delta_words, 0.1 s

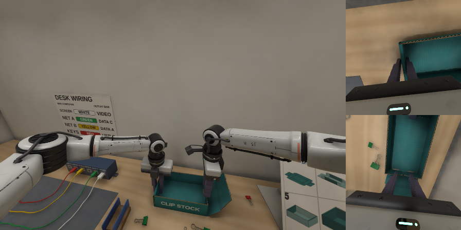R 142 464 348, 0 100 1, 16 -1 99, 41. L -68 519 384, -1 100 1, 99 1 -16, 18. Base. Camera 534, 0 35 94, 100 0 0

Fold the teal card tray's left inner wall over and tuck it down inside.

R right 1 down 7 tipaway 0 close 1 L right 3 down 8 near 2 tipaway 0 open 8 B500500500
